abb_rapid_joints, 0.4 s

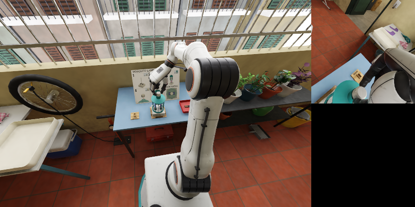R joints 8 20 88 -3 110 -156, 554 42 1111, 0 0 -100, -30 95 0, 13, tips 22 42 176, 22 91 177, 9 62 104, -14 57 92, -30 56 83. Torso joints 551. Base. Head -9 49. Camera 19 145 1615, 65 -10 -75, -15 -99 0
MoveAbsJ [8.1,19.6,88.2,-2.5,109.6,-156.4], vmax, fine, tool0;
g_MoveTo 13.5;
Set_thumb [21.6,41.6,176.0];
Set_index [22.1,91.1,177.4];
Set_middle [9.3,61.7,103.7];
Set_ring [-14.0,57.3,92.1];
Set_little [-30.2,55.7,83.4];
Set_torso [550.8];
Set_base [0.0,0.0,0.0];
Set_head [-8.6,48.7];

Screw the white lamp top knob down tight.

MoveAbsJ [10.9,8.6,102.8,15.1,83.8,-124.4], vmax, fine, tool0;
g_MoveTo 0.0;
Set_thumb [22.5,55.1,172.9];
Set_index [23.7,79.9,173.8];
Set_middle [9.4,61.5,96.6];
Set_ring [-13.9,57.2,86.3];
Set_little [-29.0,56.8,77.7];
Set_head [-8.7,48.7];
